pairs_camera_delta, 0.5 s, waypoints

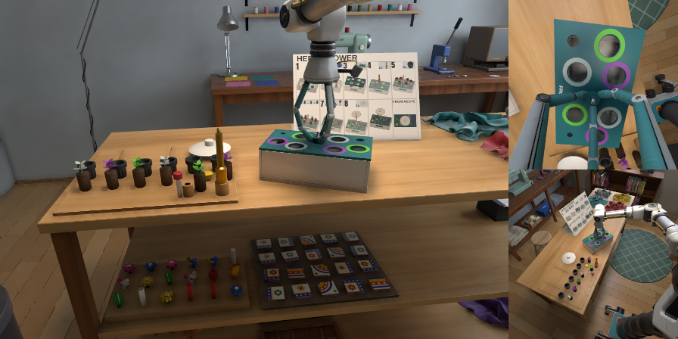R 164 -82 920, 2 92 40, -68 31 -67, 22, tips 0 -18 198, 15 8 199, -15 8 198. Base. Camera 408, -2 -91 -41

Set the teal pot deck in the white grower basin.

position x=+1 y=+0 z=+0 grip=+17 thumb thumb_x=+0 thumb_y=-8 thumb_z=+0 index index_x=+8 index_y=+4 index_z=+0 middle middle_x=-8 middle_y=+5 middle_z=+0 | base forward=+0 left=+0 turn_left=+0.0
